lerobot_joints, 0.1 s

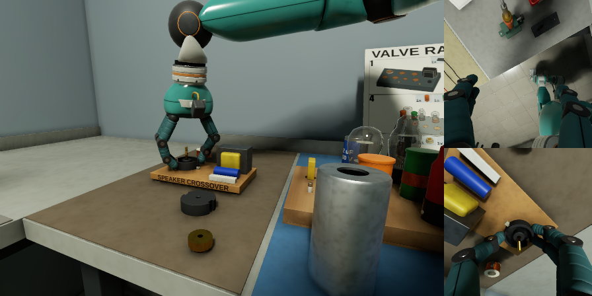R joints 111 75 -82 105 85 -76 -20, 561 -238 37, 19 -3 -98, 21 98 1, 42, tips 0 -30 145, 12 29 147, -12 30 147. L joints 59 133 -5 113 -44 98 -60, 342 360 293, 0 0 -100, 0 -100 0, 126, tips 0 75 145, 12 -74 147, -12 -74 147. Torso joints 355. Base. Head -34 12. Camera 168 -53 149, 81 -55 -21, -57 -82 0
{"right_j1.pos": 111.2, "right_j2.pos": 74.5, "right_j3.pos": -82.1, "right_j4.pos": 105.4, "right_j5.pos": 85.2, "right_j6.pos": -76.0, "right_j7.pos": -20.3, "right_grip.pos": 33, "right_thumb_x.pos": 0.0, "right_thumb_y.pos": -29.6, "right_thumb_z.pos": 145.1, "right_index_x.pos": 11.5, "right_index_y.pos": 29.3, "right_index_z.pos": 146.7, "right_middle_x.pos": -11.5, "right_middle_y.pos": 30.0, "right_middle_z.pos": 146.6, "left_j1.pos": 59.2, "left_j2.pos": 133.4, "left_j3.pos": -5.3, "left_j4.pos": 113.1, "left_j5.pos": -43.7, "left_j6.pos": 97.7, "left_j7.pos": -59.9, "left_grip.pos": 100, "left_thumb_x.pos": 0.0, "left_thumb_y.pos": 75.1, "left_thumb_z.pos": 145.4, "left_index_x.pos": 11.5, "left_index_y.pos": -74.1, "left_index_z.pos": 146.5, "left_middle_x.pos": -11.5, "left_middle_y.pos": -74.1, "left_middle_z.pos": 146.5, "t1.pos": 354.6, "forward.pos": 0.0, "left.pos": 0.0, "turn_left.pos": 0.0, "pan.pos": -34.4, "tilt.pos": 12.0}

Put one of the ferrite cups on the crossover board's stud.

{"right_j1.pos": 110.9, "right_j2.pos": 74.4, "right_j3.pos": -82.1, "right_j4.pos": 105.4, "right_j5.pos": 84.9, "right_j6.pos": -75.7, "right_j7.pos": -20.2, "right_grip.pos": 22, "right_thumb_x.pos": 0.0, "right_thumb_y.pos": -16.9, "right_thumb_z.pos": 141.7, "right_index_x.pos": 11.5, "right_index_y.pos": 18.6, "right_index_z.pos": 144.5, "right_middle_x.pos": -11.5, "right_middle_y.pos": 19.2, "right_middle_z.pos": 144.5, "left_j1.pos": 59.0, "left_j2.pos": 133.4, "left_j3.pos": -5.2, "left_j4.pos": 113.1, "left_j5.pos": -43.8, "left_j6.pos": 97.7, "left_j7.pos": -59.9, "left_grip.pos": 100, "left_thumb_x.pos": 0.0, "left_thumb_y.pos": 75.1, "left_thumb_z.pos": 145.4, "left_index_x.pos": 11.5, "left_index_y.pos": -74.1, "left_index_z.pos": 146.5, "left_middle_x.pos": -11.5, "left_middle_y.pos": -74.1, "left_middle_z.pos": 146.5, "t1.pos": 354.6, "forward.pos": -0.1, "left.pos": 0.0, "turn_left.pos": 0.0, "pan.pos": -34.4, "tilt.pos": 12.0}
